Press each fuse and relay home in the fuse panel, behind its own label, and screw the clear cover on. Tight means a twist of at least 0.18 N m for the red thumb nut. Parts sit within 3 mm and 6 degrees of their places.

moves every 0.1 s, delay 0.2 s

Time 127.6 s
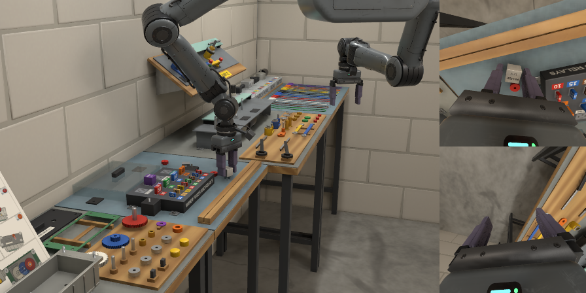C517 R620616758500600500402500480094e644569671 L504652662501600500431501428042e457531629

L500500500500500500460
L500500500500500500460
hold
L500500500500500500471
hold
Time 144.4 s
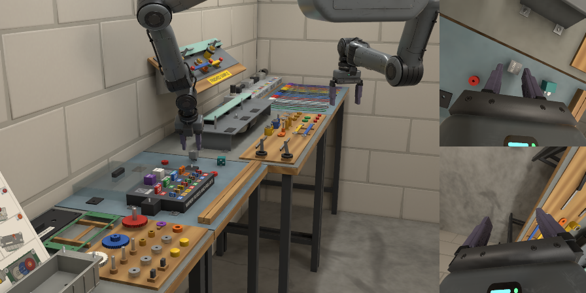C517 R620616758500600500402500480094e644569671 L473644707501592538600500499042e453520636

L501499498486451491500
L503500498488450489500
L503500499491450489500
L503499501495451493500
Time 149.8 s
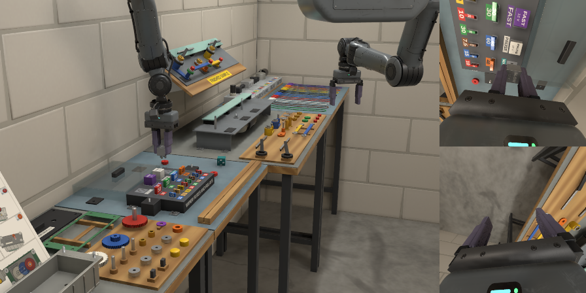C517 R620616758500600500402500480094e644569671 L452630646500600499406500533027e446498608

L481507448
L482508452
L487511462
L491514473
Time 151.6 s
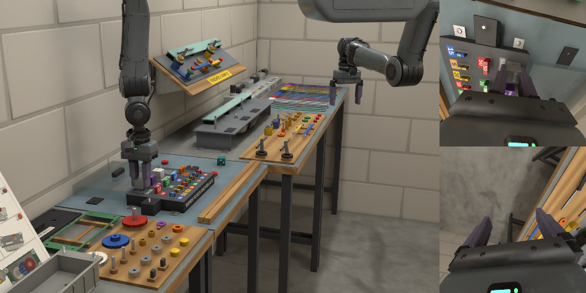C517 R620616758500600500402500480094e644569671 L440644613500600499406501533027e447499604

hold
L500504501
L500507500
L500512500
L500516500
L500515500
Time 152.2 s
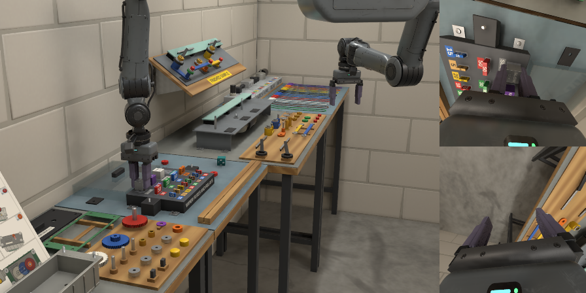C517 R620616758500600500402500480094e644569671 L440645612501600499406501533027e447500604

hold
hold
L501501500500500500500
hold
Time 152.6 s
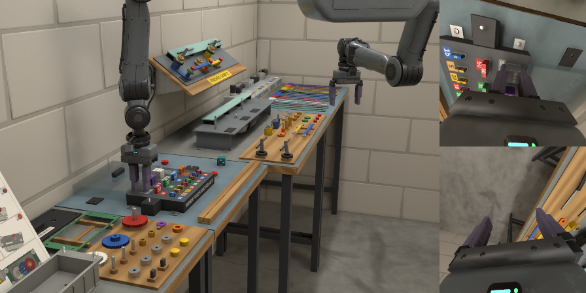C517 R620616758500600500402500480094e644569671 L440646612501600499406501533027e447502604

hold
hold
hold
L501499501
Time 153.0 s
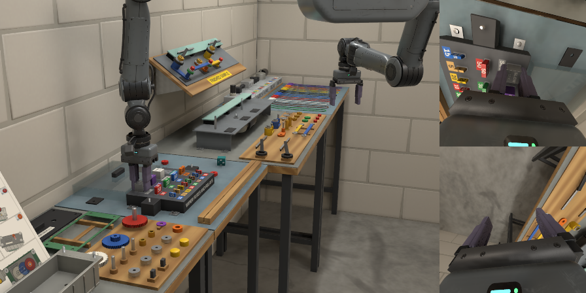C517 R620616758500600500402500480094e644570671 L440646612501600499406501533027e447502604

L500498501
hold
hold
L500498501500501499515
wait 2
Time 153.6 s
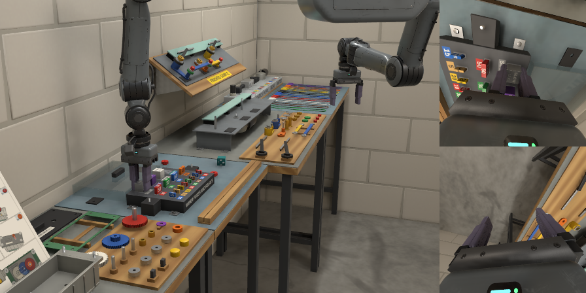C517 R620616758500600500402500480094e644570671 L440646612501600499406501533027e447501604

L500498501500500500500
hold
hold
hold
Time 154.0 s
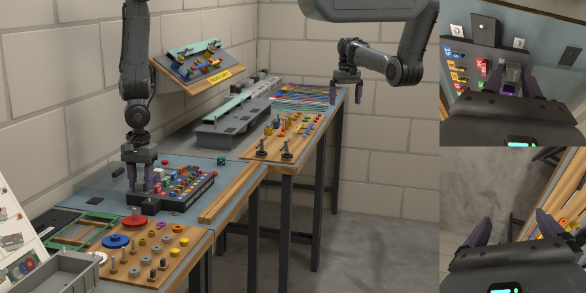C517 R620616758500600500402500480094e644569671 L440646613501600499406501534042e447501604

hold
L500487500
L502476502
L507479512500499500500
L518489525
L527493537500498500500
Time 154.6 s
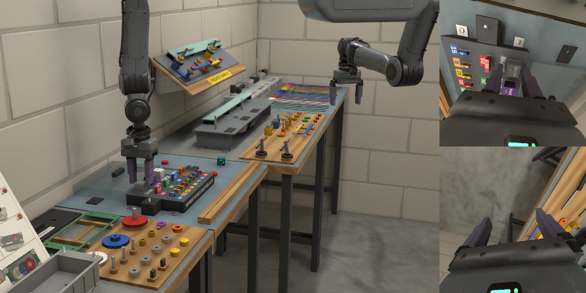C517 R620616758500600500402500480094e644569671 L441640613501600499406501534042e447496604

L531493544500497500500
L533493548500497500500
L534494548500497500500
L534496548500497500500
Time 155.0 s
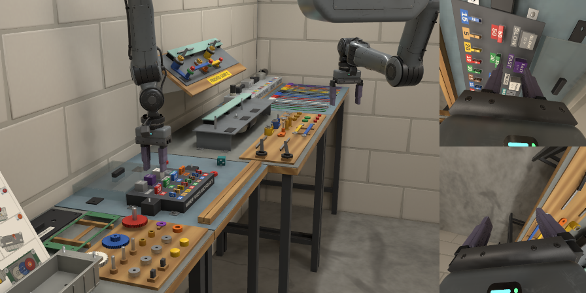C517 R620616758500600500402500480094e644569671 L451636628501600500405501531042e446494606

L533498548500497500500
L533501548500497500500
L534504548500497500500
L534505548499497500500
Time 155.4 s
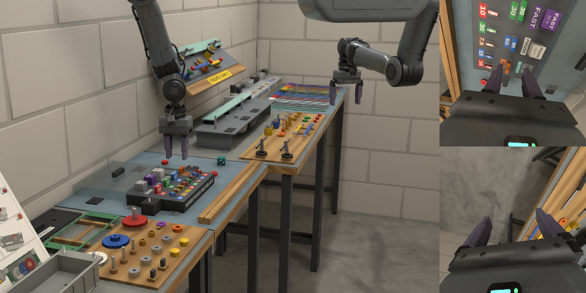C517 R620616758500600500402500480094e644569671 L466634650501600500403501526042e447503609

L533505548500497500500
L533510549500497500500
L533515547500497500500e521539537
L533516546500497500500
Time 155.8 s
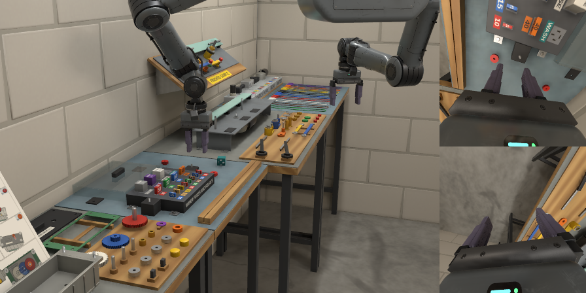C517 R620616758500600500402500480094e644569671 L481636671501600500402501521042e451521618

L530515542500497500500
L524513533500497500500
L516510524500498500500
L507508512500498500500
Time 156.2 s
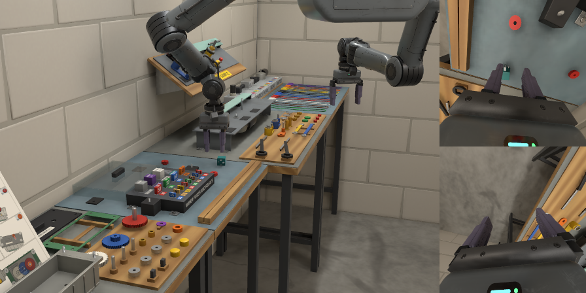C517 R620616758500600500402500480094e644569671 L495643691501600499401501517042e462537635

L502508503500498500500
hold
hold
L500500500
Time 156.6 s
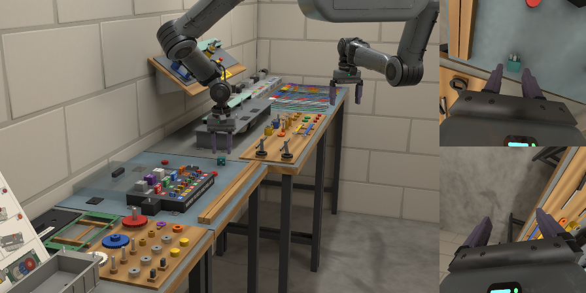C517 R620616758500600500402500480094e644569671 L500647698501600499401501513042e467542641

hold
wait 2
L500508501
L500517501500499500500
L501518500
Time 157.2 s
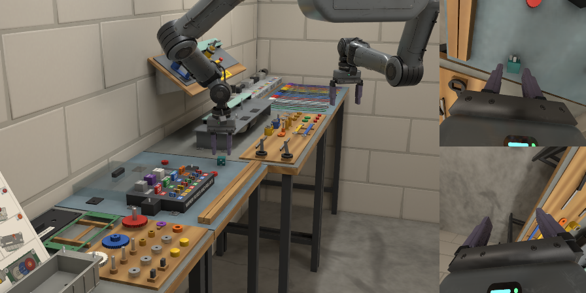C517 R620616758500600500402500480094e644569671 L500647698501600499401501513042e467542640

L500515500
L499510501
L499506500
hold
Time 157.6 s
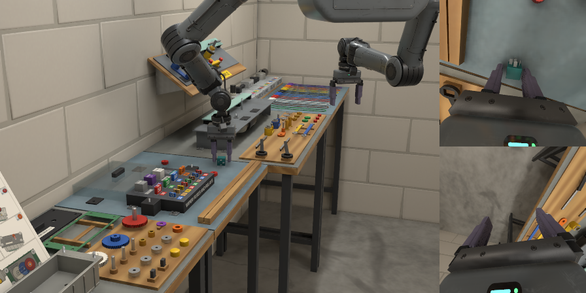C517 R620616758500600500402500480094e644569671 L500654698501600499401501512042e470545641

hold
L500500501500500500460
L500500501500500500460
L501500500500500500460
